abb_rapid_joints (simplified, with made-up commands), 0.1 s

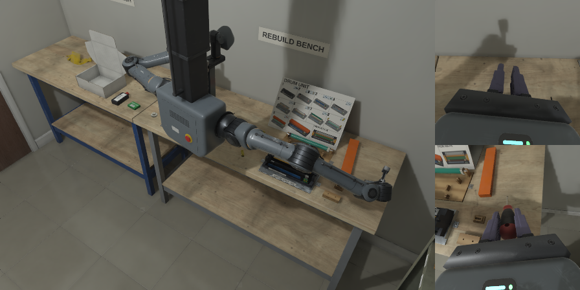R joints 15 106 -67 59 24 63 -84, 363 -778 113, 68 35 -64, 45 -89 0, 31. L joints 35 90 -20 136 -64 -24 -50, 484 380 192, 77 0 -64, 0 -100 0, 18. Torso joints 348. Base. Camera -863 -996 1316, 53 52 -67, 69 -73 -2
T_ROB_R: MoveAbsJ [15.2,105.7,-66.9,58.9,24.1,63.1,-83.7], v10, fine, tool0;
T_ROB_R: g_MoveTo 31.2;
T_ROB_L: MoveAbsJ [34.8,89.7,-19.9,135.5,-64.1,-24.4,-50.4], v10, fine, tool0;
T_ROB_L: g_MoveTo 18.4;
Set_torso [347.8];
Set_base [0.0,0.0,0.0];

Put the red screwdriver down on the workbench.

T_ROB_R: MoveAbsJ [15.9,104.2,-68.4,57.8,24.8,63.0,-84.1], v100, fine, tool0;
T_ROB_R: g_MoveTo 27.8;
Set_base [-0.3,0.2,0.0];
